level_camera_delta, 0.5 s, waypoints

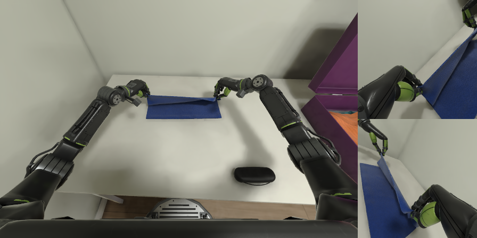R 198 486 544, -31 93 19, -60 -34 72, 0, tips 16 31 124, 21 47 125, 5 45 125, -12 47 122, -28 49 109. L -172 481 537, 19 90 39, -38 43 -82, 0, tips 16 -43 124, 23 -57 127, 4 -44 124, -12 -47 122, -28 -49 109. Base. Head 0 52. Camera 586, 0 79 61, 100 0 0

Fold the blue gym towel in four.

R502519476502498497500t503536483i496480489m501491494r500501500l500500500 L500523470502500498500t504462478i496528487m501509495r500499500l500500500 E499500
